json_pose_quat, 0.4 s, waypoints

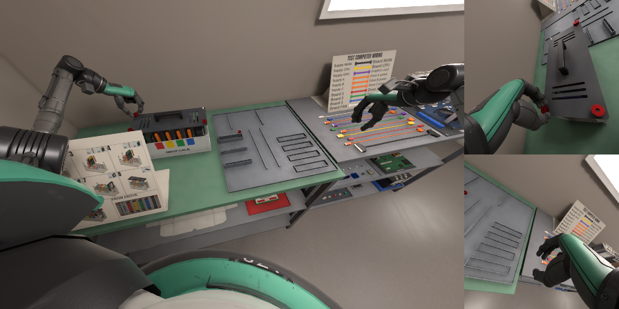R 610 -275 236, 0 -1 -100, 96 27 -1, 28, tips 15 25 124, 24 68 125, 7 68 125, -10 40 66, -21 39 60. L 506 578 184, 1 1 -100, -82 57 0, 15, tips 17 -29 125, 23 -57 125, 6 -60 125, -10 -41 57, -22 -40 52. Base. Head 17 49. Camera 86 22 572, 61 19 -77, 28 -96 -1
{"right": {"position": [0.610, -0.275, 0.236], "rotation": [0.001, 0.605, 0.796, -0.005], "gripper": 0.028, "thumb": [0.015, 0.025, 0.124], "index": [0.024, 0.068, 0.125], "middle": [0.007, 0.068, 0.125], "ring": [-0.010, 0.040, 0.066], "little": [-0.021, 0.039, 0.060]}, "left": {"position": [0.506, 0.578, 0.184], "rotation": [0.006, -0.465, 0.885, 0.005], "gripper": 0.015, "thumb": [0.017, -0.029, 0.125], "index": [0.023, -0.057, 0.125], "middle": [0.006, -0.060, 0.125], "ring": [-0.010, -0.041, 0.057], "little": [-0.022, -0.040, 0.052]}, "base": [0.000, 0.000, 0.000], "head": [0.288, 0.849]}

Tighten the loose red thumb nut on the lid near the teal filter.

{"right": {"position": [0.609, -0.274, 0.236], "index": [0.024, 0.067, 0.125], "middle": [0.007, 0.068, 0.126], "little": [-0.021, 0.039, 0.059]}, "left": {"position": [0.507, 0.576, 0.186], "rotation": [0.003, -0.754, 0.657, 0.006], "gripper": 0.026, "thumb": [0.015, -0.026, 0.124], "index": [0.023, -0.065, 0.125], "middle": [0.006, -0.066, 0.125], "ring": [-0.010, -0.040, 0.063], "little": [-0.022, -0.039, 0.057]}, "head": [0.287, 0.847]}
